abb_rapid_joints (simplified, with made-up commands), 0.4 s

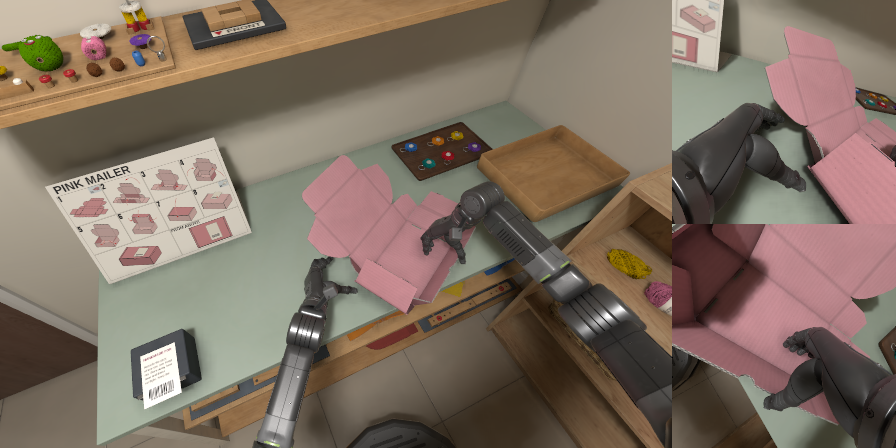R joints 49 27 -36 63 52 -85 -20, 542 -254 858, -35 -17 -92, 73 56 -38, 88, tips 15 -3 125, 21 99 125, 4 99 125, -12 100 121, -27 98 106. L joints 22 16 -33 86 18 -33 73, 569 39 859, 30 -75 -59, -94 -34 -4, 96, tips 15 11 124, 21 -102 125, 4 -105 125, -13 -105 121, -28 -103 103. Torso joints 354. Base. Camera 169 130 1640, 58 -13 -80, -28 -96 -4
T_ROB_R: MoveAbsJ [49.4,26.6,-35.7,63.1,52.2,-85.2,-19.6], v10, fine, tool0;
T_ROB_R: g_MoveTo 87.5;
T_ROB_R: Set_thumb [15.1,-3.3,124.6];
T_ROB_R: Set_index [20.9,99.3,125.4];
T_ROB_R: Set_middle [4.2,99.0,125.3];
T_ROB_R: Set_ring [-12.0,99.5,121.0];
T_ROB_R: Set_little [-27.4,98.2,105.5];
T_ROB_L: MoveAbsJ [22.1,16.2,-33.2,85.7,17.8,-32.6,72.6], v10, fine, tool0;
T_ROB_L: g_MoveTo 96.0;
T_ROB_L: Set_thumb [14.9,10.6,123.5];
T_ROB_L: Set_index [20.7,-102.0,125.4];
T_ROB_L: Set_middle [4.1,-104.5,125.1];
T_ROB_L: Set_ring [-12.9,-104.8,121.1];
T_ROB_L: Set_little [-28.1,-103.2,102.9];
Set_torso [354.0];
Set_base [0.0,0.0,0.0];

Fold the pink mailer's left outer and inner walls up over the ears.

T_ROB_R: MoveAbsJ [49.4,26.2,-35.9,62.2,52.2,-85.1,-19.8], v10, fine, tool0;
T_ROB_R: g_MoveTo 86.4;
T_ROB_R: Set_thumb [15.2,1.7,125.5];
T_ROB_R: Set_index [20.9,98.9,125.4];
T_ROB_R: Set_middle [3.9,106.1,125.0];
T_ROB_R: Set_ring [-11.9,99.6,121.0];
T_ROB_R: Set_little [-27.9,100.1,104.5];
T_ROB_L: MoveAbsJ [16.8,11.4,-30.4,86.1,4.4,-20.0,68.3], v80, fine, tool0;
T_ROB_L: Set_thumb [14.7,10.3,123.3];
T_ROB_L: Set_index [20.7,-104.1,125.3];
T_ROB_L: Set_middle [4.1,-104.6,124.8];
T_ROB_L: Set_ring [-12.8,-105.0,121.1];
T_ROB_L: Set_little [-28.4,-103.0,102.5];
